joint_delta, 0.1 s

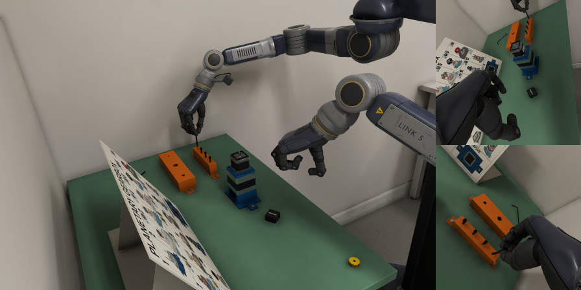R joints 83 83 -93 68 106 -53 -38, 501 -521 107, 0 -1 -100, 97 26 0, 0, tips 15 37 124, 24 53 125, 6 53 125, -10 40 64, -22 40 57. L joints 20 70 -73 103 59 -76 21, 437 -56 170, 0 0 -100, -57 82 0, 27, tips 16 -18 107, 16 -76 108, 6 -44 74, -10 -40 66, -22 -39 60. Torso joints 558. Base. Camera 845 470 607, -34 -81 -47, -90 43 -9

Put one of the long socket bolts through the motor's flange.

R500505506501501492503499t500502499i499498500m500499500r500500500l500500500 L500500500500500500500501t500500500m500500500r500500500l500500500 B500500500
